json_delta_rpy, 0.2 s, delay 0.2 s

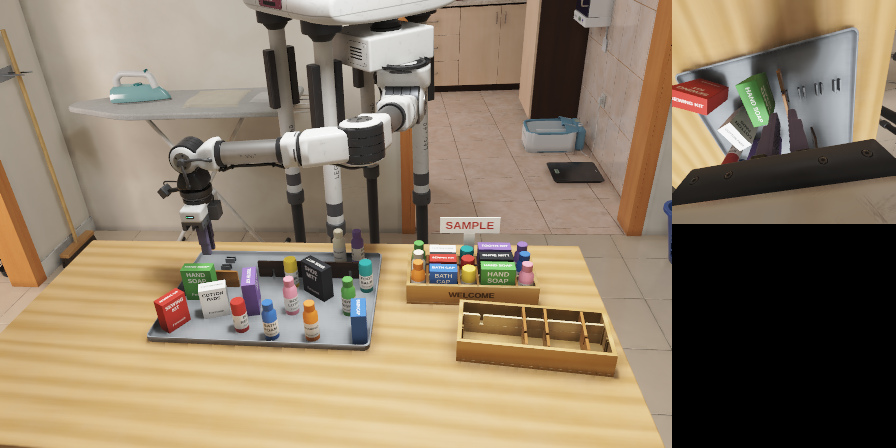R 257 -577 114, 1 0 -100, -77 64 -1, 13. Base. Camera 1364 -864 759, -76 43 -49, 53 85 -7

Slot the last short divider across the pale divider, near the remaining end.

{"arm": {"position": {"x": -0.4, "y": -0.8, "z": 0.0}, "rotation": {"roll": 0.2, "pitch": -0.1, "yaw": -0.5}}}
